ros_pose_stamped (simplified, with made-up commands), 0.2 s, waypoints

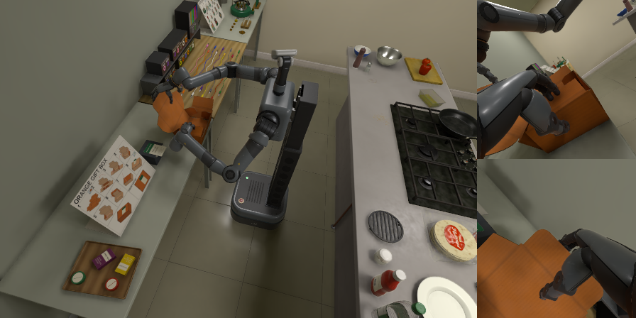R 725 43 1084, 15 4 -99, 95 28 15, 84, tips 17 -3 123, 28 97 125, 6 97 125, -17 97 121. L 527 123 935, 2 -54 -84, -4 84 -54, 55, tips 17 -10 123, 27 -83 124, 6 -82 124, -16 -83 121. Base. Camera 59 1212 2161, 8 -62 -78, -97 -22 7
right_pose: {position: {x: 0.7250, y: 0.0433, z: 1.0843}, orientation: {x: 0.596, y: 0.800, z: 0.059, w: 0.047}}
right_gripper: {position: 0.0840}
right_thumb: {thumb_x: 0.0172, thumb_y: -0.0031, thumb_z: 0.1235}
right_index: {index_x: 0.0282, index_y: 0.0974, index_z: 0.1247}
right_middle: {middle_x: 0.0056, middle_y: 0.0974, middle_z: 0.1246}
right_ring: {ring_x: -0.0171, ring_y: 0.0971, ring_z: 0.1213}
left_pose: {position: {x: 0.5268, y: 0.1234, z: 0.9355}, orientation: {x: -0.021, y: 0.960, z: -0.280, w: 0.006}}
left_gripper: {position: 0.0555}
left_thumb: {thumb_x: 0.0165, thumb_y: -0.0104, thumb_z: 0.1234}
left_index: {index_x: 0.0269, index_y: -0.0832, index_z: 0.1245}
left_middle: {middle_x: 0.0056, middle_y: -0.0815, middle_z: 0.1242}
left_ring: {ring_x: -0.0158, ring_y: -0.0829, ring_z: 0.1208}
base: {forward: 0.0000, left: 0.0000, turn_left: 0.000}

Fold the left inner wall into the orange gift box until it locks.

right_pose: {position: {x: 0.6946, y: 0.0426, z: 1.0980}, orientation: {x: 0.595, y: 0.801, z: 0.055, w: 0.044}}
right_gripper: {position: 0.0831}
right_thumb: {thumb_x: 0.0172, thumb_y: -0.0027, thumb_z: 0.1239}
right_index: {index_x: 0.0283, index_y: 0.0949, index_z: 0.1253}
right_middle: {middle_x: 0.0056, middle_y: 0.0981, middle_z: 0.1246}
right_ring: {ring_x: -0.0175, ring_y: 0.0975, ring_z: 0.1214}
left_pose: {position: {x: 0.5273, y: 0.1234, z: 0.9346}, orientation: {x: -0.021, y: 0.960, z: -0.279, w: 0.006}}
left_gripper: {position: 0.0550}
left_thumb: {thumb_x: 0.0167, thumb_y: -0.0101, thumb_z: 0.1234}
left_index: {index_x: 0.0273, index_y: -0.0828, index_z: 0.1245}
left_middle: {middle_x: 0.0056, middle_y: -0.0816, middle_z: 0.1252}
left_ring: {ring_x: -0.0163, ring_y: -0.0830, ring_z: 0.1209}
